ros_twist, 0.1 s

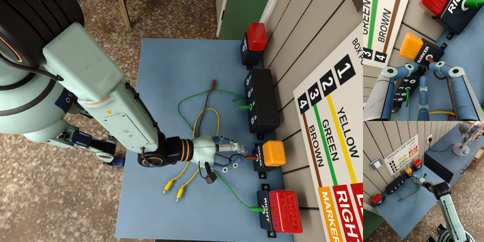R 654 -219 72, 96 7 -27, -28 0 -96, 27, tips 0 -21 146, 19 11 146, -19 11 146. Base. Camera 492 -363 628, -1 39 -92, 100 4 0

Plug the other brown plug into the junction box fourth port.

twist: {linear: {x: -0.087, y: 0.145, z: 0.051}, angular: {x: 0.00, y: 0.20, z: 0.78}}
gripper: {position: 0.026}
thumb: {thumb_x: 0.000, thumb_y: 0.000, thumb_z: 0.000}
index: {index_x: 0.000, index_y: 0.000, index_z: 0.000}
middle: {middle_x: 0.000, middle_y: 0.000, middle_z: 0.000}
cmd_vel: {linear: {x: 0.000, y: 0.000}, angular: {z: 0.00}}
